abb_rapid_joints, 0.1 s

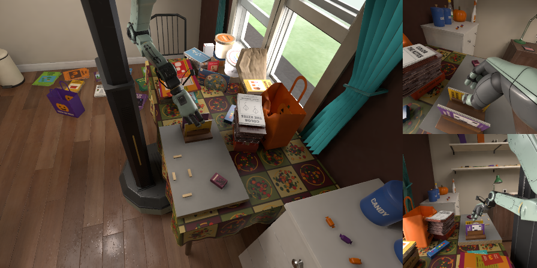R joints 85 -42 132 16 -47 19, 190 -243 947, 47 -9 -88, -19 -98 0, 26, tips 19 33 148, 31 79 150, 8 78 150, -13 49 80. Torso joints 789. Base. Camera -168 -863 1655, 34 56 -75, 89 -44 8
MoveAbsJ [85.2,-41.7,132.2,16.1,-47.4,19.1], vmax, fine, tool0;
g_MoveTo 26.2;
Set_thumb [19.5,33.4,148.3];
Set_index [30.7,78.9,150.1];
Set_middle [8.0,78.5,149.8];
Set_ring [-13.5,48.5,79.9];
Set_torso [789.0];
Set_base [0.0,0.0,0.0];

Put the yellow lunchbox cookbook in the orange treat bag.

MoveAbsJ [84.6,-41.8,132.3,14.9,-47.3,20.1], vmax, fine, tool0;
g_MoveTo 26.0;
Set_thumb [19.7,34.0,148.4];
Set_index [30.7,79.0,149.6];
Set_middle [8.0,78.1,149.9];
Set_ring [-13.5,48.1,80.1];
Set_base [0.1,0.0,0.0];
